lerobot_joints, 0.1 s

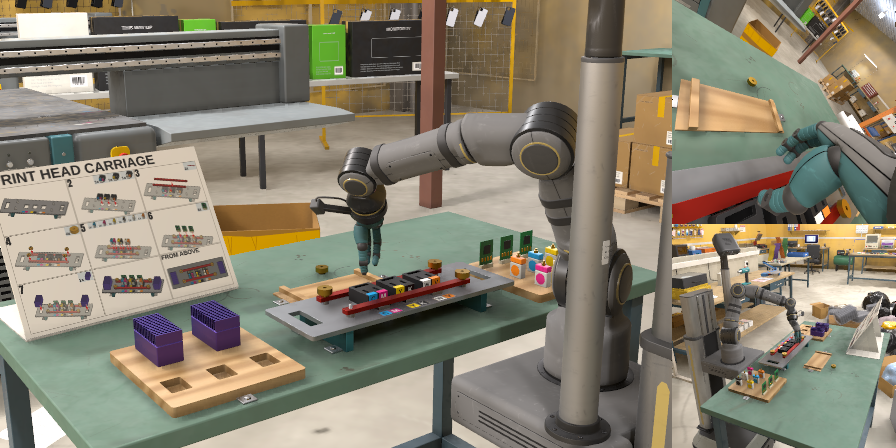R joints -109 27 -79 107 -11 63 86, 408 178 917, 0 1 -100, 65 -76 -1, 43, tips 12 12 104, 20 67 105, 5 67 105. Torso joints 429. Base. Camera -778 1049 1390, 80 -54 -26, -56 -83 -1
{"j1.pos": -108.7, "j2.pos": 26.7, "j3.pos": -79.3, "j4.pos": 106.6, "j5.pos": -11.3, "j6.pos": 62.5, "j7.pos": 86.4, "grip.pos": 53, "thumb_x.pos": 12.2, "thumb_y.pos": 11.7, "thumb_z.pos": 104.4, "index_x.pos": 20.4, "index_y.pos": 66.9, "index_z.pos": 105.1, "middle_x.pos": 5.2, "middle_y.pos": 66.8, "middle_z.pos": 105.1, "t1.pos": 429.2, "forward.pos": 0.0, "left.pos": 0.0, "turn_left.pos": 0.0}

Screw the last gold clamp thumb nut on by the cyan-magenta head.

{"j1.pos": -98.6, "j2.pos": 21.6, "j3.pos": -76.2, "j4.pos": 109.9, "j5.pos": -15.3, "j6.pos": 47.8, "j7.pos": 71.9, "grip.pos": 53, "thumb_x.pos": 12.4, "thumb_y.pos": 11.8, "thumb_z.pos": 104.4, "index_x.pos": 20.4, "index_y.pos": 67.4, "index_z.pos": 105.1, "middle_x.pos": 5.2, "middle_y.pos": 66.9, "middle_z.pos": 105.1, "t1.pos": 429.2, "forward.pos": -0.1, "left.pos": 0.0, "turn_left.pos": 0.0}
